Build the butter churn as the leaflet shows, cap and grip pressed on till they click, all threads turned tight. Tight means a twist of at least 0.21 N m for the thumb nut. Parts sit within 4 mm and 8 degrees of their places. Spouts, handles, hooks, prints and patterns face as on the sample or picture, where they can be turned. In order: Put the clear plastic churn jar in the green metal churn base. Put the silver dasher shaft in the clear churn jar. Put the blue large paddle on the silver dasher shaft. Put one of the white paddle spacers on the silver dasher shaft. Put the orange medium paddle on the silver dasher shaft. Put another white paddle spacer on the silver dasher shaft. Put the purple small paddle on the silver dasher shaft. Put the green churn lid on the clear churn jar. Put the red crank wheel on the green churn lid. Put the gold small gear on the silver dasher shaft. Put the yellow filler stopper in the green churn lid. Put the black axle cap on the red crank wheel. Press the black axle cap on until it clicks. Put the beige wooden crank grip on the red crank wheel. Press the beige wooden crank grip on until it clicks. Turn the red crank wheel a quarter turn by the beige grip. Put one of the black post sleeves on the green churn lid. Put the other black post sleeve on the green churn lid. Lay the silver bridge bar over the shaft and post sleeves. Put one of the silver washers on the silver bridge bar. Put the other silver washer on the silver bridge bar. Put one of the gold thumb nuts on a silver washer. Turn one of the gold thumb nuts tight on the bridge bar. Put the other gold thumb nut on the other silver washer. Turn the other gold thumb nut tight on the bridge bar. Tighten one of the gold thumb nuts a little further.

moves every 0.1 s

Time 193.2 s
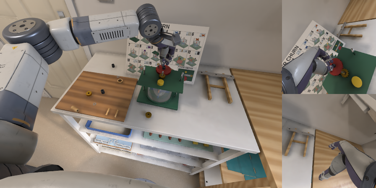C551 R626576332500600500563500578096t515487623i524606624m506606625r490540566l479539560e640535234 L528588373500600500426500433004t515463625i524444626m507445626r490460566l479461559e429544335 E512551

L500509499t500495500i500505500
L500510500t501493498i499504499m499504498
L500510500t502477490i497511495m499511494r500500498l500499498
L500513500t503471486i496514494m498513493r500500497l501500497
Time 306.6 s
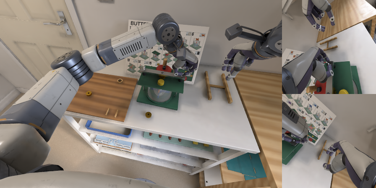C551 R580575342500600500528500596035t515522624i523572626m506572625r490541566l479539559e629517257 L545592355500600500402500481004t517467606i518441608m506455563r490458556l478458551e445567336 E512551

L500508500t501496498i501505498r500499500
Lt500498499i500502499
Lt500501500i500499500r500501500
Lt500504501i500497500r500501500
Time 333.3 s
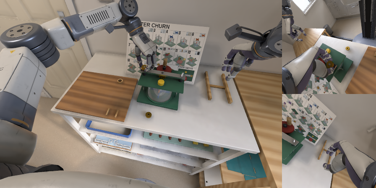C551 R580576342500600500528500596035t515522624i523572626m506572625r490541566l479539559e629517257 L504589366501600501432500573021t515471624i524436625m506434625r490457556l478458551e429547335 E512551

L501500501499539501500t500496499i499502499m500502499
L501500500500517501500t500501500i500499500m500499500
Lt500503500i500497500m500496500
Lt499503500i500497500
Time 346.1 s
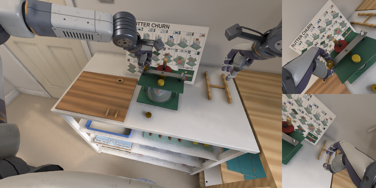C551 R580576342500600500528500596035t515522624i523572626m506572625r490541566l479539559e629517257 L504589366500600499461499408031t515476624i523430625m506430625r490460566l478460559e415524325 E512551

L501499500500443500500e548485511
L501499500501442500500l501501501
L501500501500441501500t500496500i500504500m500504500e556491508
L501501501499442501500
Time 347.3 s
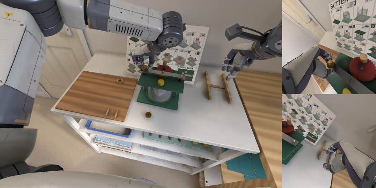C551 R580576342500600500528500596035t515522624i523572626m506572625r490541566l479539559e629517257 L505589366499600500572501431022t516471624i524435625m506434625r490460564l479461557e445520331 E512551

L499500500499533499500e472495496
L499500500499550500500m500509497r500500497l500500498
L499500499500557500500r500500497l500500498
L499501499500558499500e446508491
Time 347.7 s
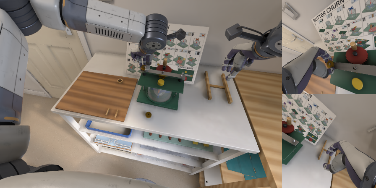C551 R580575342500600500528500596035t515522624i523572626m506572625r490541566l479539559e629517257 L504589366500600500523500403021t516471624i523435625m506435625r490460560l479460554e430520329 E512551

L499501500500558499500i499509497m500508497r500499497l500499498
L499500500500556500500
L499501500500551500500e464513490
L500501500500548499500t499484495r500499499l500499499
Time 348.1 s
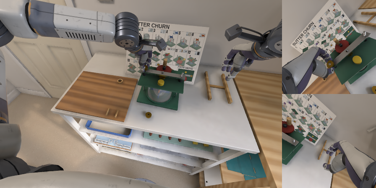C551 R580576342500600500528500596035t515522624i523572626m506572625r490541566l479539559e629518257 L504589366499600500451499413021t517471624i523435625m506435625r490459557l479459552e413525325 E512551

L500500500500545499500e481513495
L499500500500543499500
L500500501500542499500r499498499e493531505
L500501501500543500500
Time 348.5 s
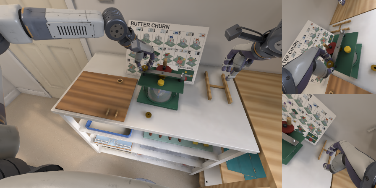C551 R580576342500600500528500596035t515522624i523572626m506572625r490541566l479539559e629518257 L504589366500600500410500456021t516471624i523435625m506435625r490458556l478459551e407533325 E512551

L499500501499545500500
L500500501500549500500
L500501501500554500500
L500501501500557500500
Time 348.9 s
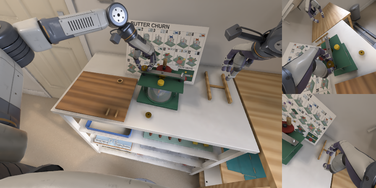C551 R580576342500600500528500596035t515522624i523572626m506572625r490541566l479539559e629517257 L504589367500600500402500519021t516471624i523435625m506435625r490457556l478459551e413544330 E512551

L500501501500559500500e553510519
L501501500500559500500
L501500500500558501500t499486496i499507498m500507497
L501500500500542501500t500493498i500503499m500503499e548497508
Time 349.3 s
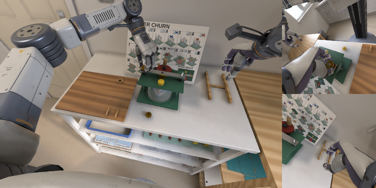C551 R580575342500600500528500596035t515522624i523572626m506572625r490541566l479539559e629517257 L504589367501600500445500584021t516471624i523435625m506435625r490457556l478459551e434547336 E512551

L501500500500521501500t500501500i500499500m500499500
Lt500502500i500497500m500497500
Lt499502500i500497500m500497500
hold
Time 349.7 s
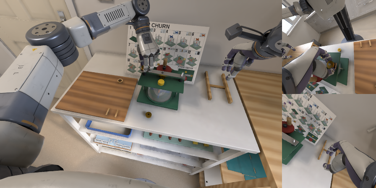C551 R580575342500600500528500596035t515522624i523572626m506572625r490541566l479539559e629517257 L505589367501600500461500592027t517474624i524433625m506432625r490457556l478459551e440547337 E512551

L500500500500499501500t499501500i500499500
L500500500500484501500m500499500
L499500500500461500500
L498500500500445500500e442498489
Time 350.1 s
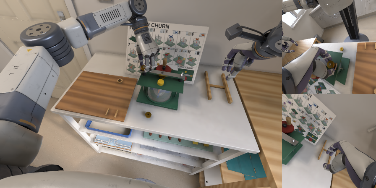C551 R580576342500600500528500596035t515522624i523572626m506572625r490541566l479539559e629517257 L504589367499600500442500581029t516475624i524432625m506431625r490457556l478459551e433547336 E512551

L497500500500439500500
L499499499500439499500i500499500r500500503l500501502
L501499499501440499500t500501500r500501504l501503503e453481480
L501499499501445499500e465472481
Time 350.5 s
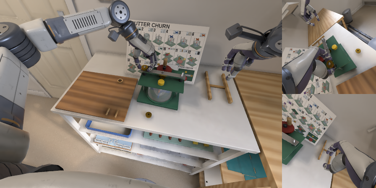C551 R580575342500600500528500596035t515522624i523572626m506572625r490541566l479539559e629517256 L504589367499600500401499513029t516475624i524431625m506431625r490458558l478460553e413543329 E512551

L500499499501452499500l501501502
L500500499500456499500r500500503l500500502e490469488
L501500500500457499500m500499500l500499504
L501499500500458499500t499501500l500500504
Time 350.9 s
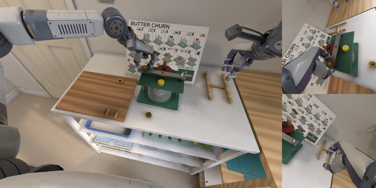C551 R580576342500600500528500596035t515522624i523572626m506572625r490541566l479539559e629517257 L504589366500600500412499452030t516476624i524431625m506431625r490458562l478461556e407531324 E512551

L501499499500458500500r500500502e508486500
L501500499500454500500r500500502e514503508
L501501500500448500500l501500501e523508514
L501500501500444500500r500501501
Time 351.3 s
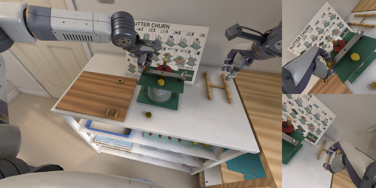C551 R580575342500600500528500596035t515522624i523572626m506572625r490541566l479539559e629517257 L504589366500600500448500414031t515476624i524431625m506430625r490458564l478461559e412529327 E512551

L501499501500441500500r500502502
L501500500500439501500t500496500i500504500m500504500e554489513
L501500500500438501500
L501500500500453501500m500504500
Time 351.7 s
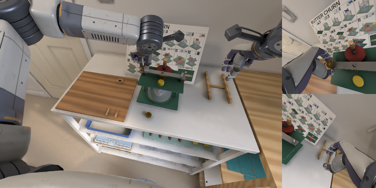C551 R580576342500600500528500596035t515522624i523572626m506572625r490541566l479539559e629517257 L504589366501600500535500406026t515474624i524433625m506433625r490460566l479461559e431526332 E512551

L500501500500475501500t500500501i500504500m500504500
Lt500498500i500501500m500502500
L499500499t501491498i499504499m500505498r500499498l500500498
L500500498t502483495i499506498m500507497r500500497
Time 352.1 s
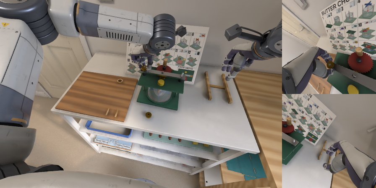C551 R580576342500600500528500596035t515522624i523572626m506572625r490541566l479539559e629517257 L505589366500600501555500416024t515473624i524435625m506434625r490460566l479461559e437527333 E512551

L500500499499505500500t501483495i499508498m500508497l501500497
L500500499499525500500t501483495i499510498m500510497r500500497e478498496
L499500499500546500500i498510497r500500497l501499497
L499500499500558500500e447505489
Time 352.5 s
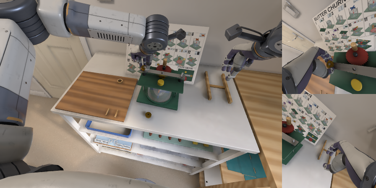C551 R580576342500600500528500596035t515522624i523572626m506572625r490541566l479539559e629517256 L504589366500600500536500407021t516471624i524436625m506434625r490460562l479461556e429527331 E512551

L499500499500560500500r500500497l500500498
L499500499500557499500t499484495l500500498e452513486
L499500499500555499500e460510486
L499500499500550499500r500499498l500499498
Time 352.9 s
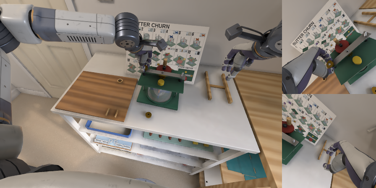C551 R580576342500600500528500596035t515522624i523572626m506572625r490541566l479539559e629517256 L504589366499600500451500413021t516471624i524436625m506434625r490460559l479460553e411530326 E512551

L499500500500546499500
L499500500499544500500
L499500500499543500500r500499499l500499499
L499500500500543499500e503537508
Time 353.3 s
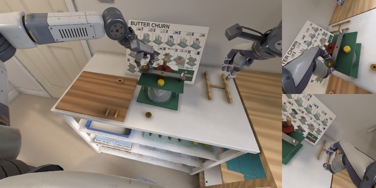C551 R580576342500600500528500596035t515522624i523572626m506572625r490541566l479539559e629517256 L504589366499600500410499457021t516471624i524436625m506434625r490459557l478459552e406537325 E512551

L499500500500545499500e511550512
L499500501499552500500t499484495r500499499e525547516
L499500501499557500500
L500500501500560500500
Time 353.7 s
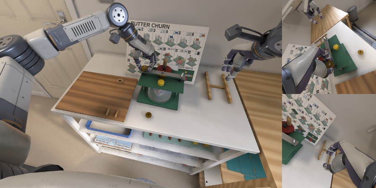C551 R580576342500600500528500596035t515522624i523572626m506572625r490541566l479539559e629517257 L504589366500600500403500523021t516471624i524436625m506434625r490458556l478459551e415553331 E512551

L500500500500554500500t499490497i499506498m500506497
L500500500500534500500t500498500i500501500m500502500
Lt500501500i500498500m500498500
Lt500503500i500496500m500496500
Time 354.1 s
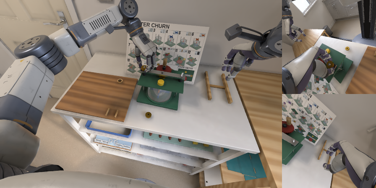C551 R580576342500600500528500596035t515522624i523572626m506572625r490541566l479539559e629517257 L504589366501600500426501568023t517473624i524435625m506434626r490458556l478459551e427555335 E512551

Lm500496500
hold
Lt499501500i500498500r500501504l500500502
Lt499501500l500501503
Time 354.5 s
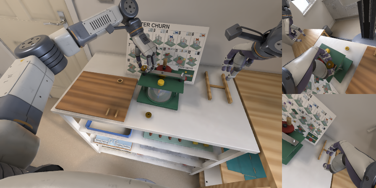C551 R580576342500600500528500596035t515522624i523572626m506572625r490541566l479539559e629517257 L504589366500600500426500567029t516475624i524432625m506430625r490458556l478459551e428555335 E512551

Lr500503504l501502506
Lt499501500r500501505
Ll500500503
Lr500499503l500500502
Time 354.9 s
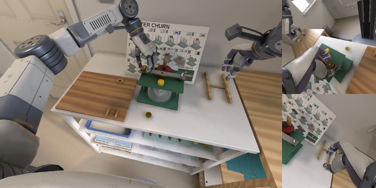C551 R580576342500600500528500596035t515522624i523572626m506572625r490541566l479539559e629517257 L504589366500600500426500567030t515476624i524431625m506430626r490460563l479461557e428555335 E512551

Lr500500502l500500502
Rt500498500i500502500m500502500 L500499500r500500502
R495501497500497500500t500495500i500505500m500505500 L500494500
R488504494500492500500 L500486500
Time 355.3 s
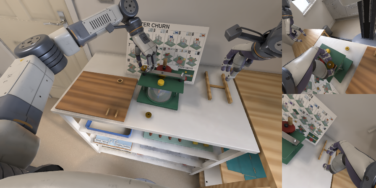C551 R579576341500600500526500597041t515519624i523575626m506575625r490541566l479539559e629517256 L504588366500600500426500567031t515476624i524431625m506430626r490460566l479461559e428554335 E512551

R477508488500484500500 L496481500500495500500e494489500
R466512483500477500500 L491482499500488500500e483490496
R456516480500471500500 L484486499500479500500e468492491
R450519480500468500500 L479490499500473500500e459495486
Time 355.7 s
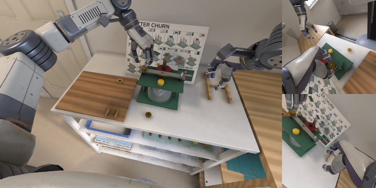C551 R565581335500600500493500600045t515517624i523577626m506577625r490541566l479539559e630519257 L500581366500600500414500552031t515476624i524431625m506430626r490460566l479461559e422551334 E512551

R448521483500466500500 L475491500500468500500
R448524486500466500500e491503524 L475494500500467500500
R447526489500466501500e487503531 L476494500500467500500
R447528491500466501500e483505536 L476495500500467500500
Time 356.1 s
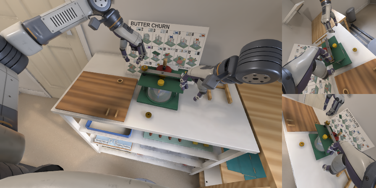C551 R544591329500600500449500586045t515517624i523577626m506577625r490541566l479539559e627521266 L490579366499600500400499509031t515476624i524431625m506430626r490460566l479461559e405549326 E512551

R446531494500467501500e478510542 L475496500500466499500
R447534497500468500500e474512545 L475496500500466499500
R449538499500469500500e471517546 L476496499500467500500
R452541501500470501500e466524546 L476496499500467500500
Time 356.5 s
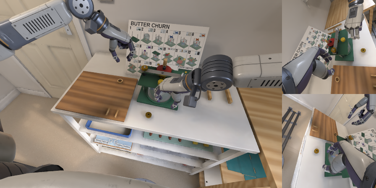C551 R526602328501600500420501560045t515517624i523577626m506577625r490541566l479539559e616525283 L482577366500600500405500469031t515476624i524431625m506430626r490460566l479461559e392546317 E512551

R458543503500474501500e468528541 L476497499500466500500
R465544504500479501500e470532535 L476497500500466500500
R475539503500485500500e478528525 L477498500500467500500
R486530502500491500500e487523515 L478498500500470500500
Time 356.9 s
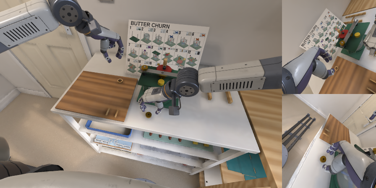C551 R511619329500600499406500534045t515517624i523577626m506577625r490541566l479539559e605536297 L472576366500600500428500430031t515476624i524431625m506430626r490460566l479461559e384544309 E512551

R494517501e494511507 L483498499500475500500
R499507500 L488499499499482500500
L493500499499490500500
hold
